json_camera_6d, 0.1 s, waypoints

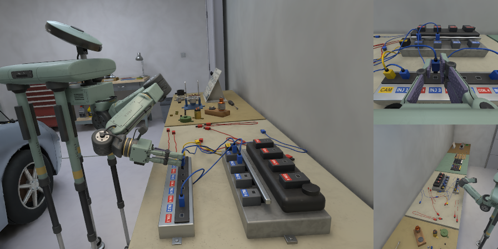R -33 109 811, 98 21 6, 0 28 -96, 18. Base. Camera 447, -8 -95 -29
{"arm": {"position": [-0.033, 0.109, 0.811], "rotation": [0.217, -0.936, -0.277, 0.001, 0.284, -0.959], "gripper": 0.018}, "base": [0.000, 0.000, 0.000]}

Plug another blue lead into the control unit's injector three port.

{"arm": {"position": [-0.032, 0.122, 0.815], "rotation": [0.223, -0.935, -0.277, 0.005, 0.285, -0.958], "gripper": 0.000}, "base": [0.000, 0.000, 0.000]}
